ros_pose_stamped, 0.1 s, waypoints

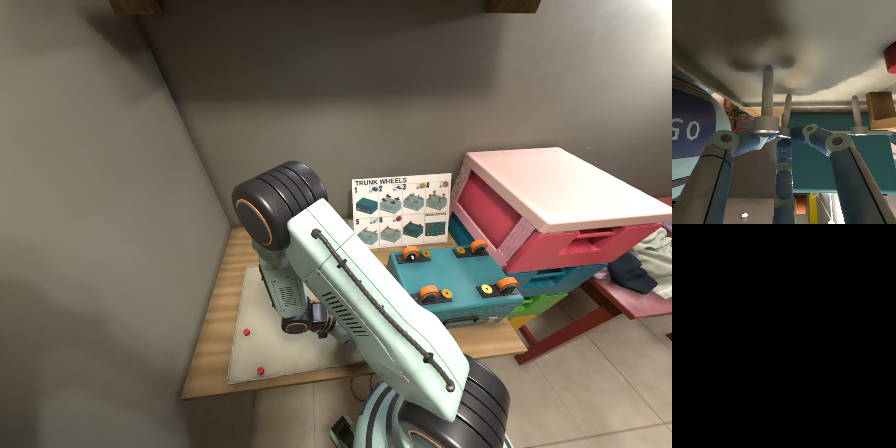R 188 -84 62, -43 -69 -59, 58 -71 40, 11, tips 0 -17 146, 11 10 146, -7 4 142. Base. Camera 38 160 757, 58 -44 -69, -60 -80 0
pose: {position: {x: 0.1877, y: -0.0840, z: 0.0625}, orientation: {x: 0.864, y: 0.216, z: -0.328, w: 0.315}}
gripper: {position: 0.0108}
thumb: {thumb_x: 0.0000, thumb_y: -0.0168, thumb_z: 0.1458}
index: {index_x: 0.0112, index_y: 0.0100, index_z: 0.1457}
middle: {middle_x: -0.0073, middle_y: 0.0043, middle_z: 0.1421}
base: {forward: 0.0000, left: 0.0000, turn_left: 0.000}

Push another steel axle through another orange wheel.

pose: {position: {x: 0.1869, y: -0.0891, z: 0.1028}, orientation: {x: 0.865, y: 0.221, z: -0.328, w: 0.310}}
gripper: {position: 0.0000}
thumb: {thumb_x: 0.0000, thumb_y: -0.0068, thumb_z: 0.1408}
index: {index_x: 0.0032, index_y: -0.0020, index_z: 0.1397}
middle: {middle_x: -0.0031, middle_y: 0.0021, middle_z: 0.1400}
base: {forward: -0.0006, left: -0.0001, turn_left: 0.000}
